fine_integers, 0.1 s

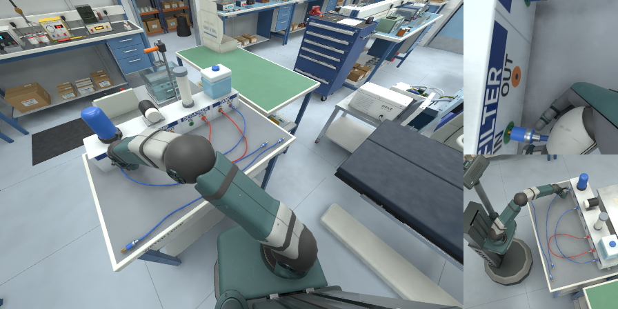R 465 624 46, 21 89 -41, 21 -45 -87, 13, tips 15 27 124, 16 67 125, 6 43 72. Base. Camera 14 165 632, 61 -7 -79, -11 -99 0
46474,62397,4613,-20093,-788,-3437,1303,1530,2691,12382,1551,6714,12536,628,4273,7193,0,0,0

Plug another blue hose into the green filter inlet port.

45994,62048,4555,-19771,-85,-3581,763,1535,3077,12477,1593,6194,12483,573,4344,7413,14,0,3
